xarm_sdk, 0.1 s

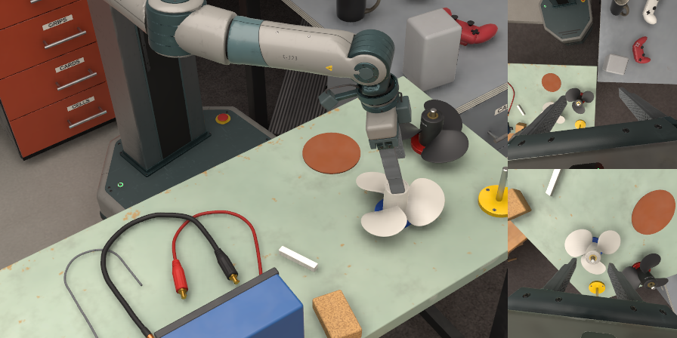R 846 -105 924, 18 15 -97, -64 77 0, 76. L 646 191 1134, 0 0 -100, 0 100 0, 128. Camera 1471 -934 1986, -55 44 -71, 67 74 -6
right.set_servo_cartesian([846.4, -104.6, 924.5, -180.0, 13.2, -140.1])
right.set_gripper_position(506)
left.set_servo_cartesian([645.8, 190.7, 1133.6, 180.0, -0.1, -180.0])
left.set_gripper_position(850)

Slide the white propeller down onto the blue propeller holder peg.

right.set_servo_cartesian([845.8, -104.6, 972.7, -180.0, 13.1, -140.0])
left.set_servo_cartesian([645.8, 191.0, 1133.5, 179.9, 0.0, -180.0])
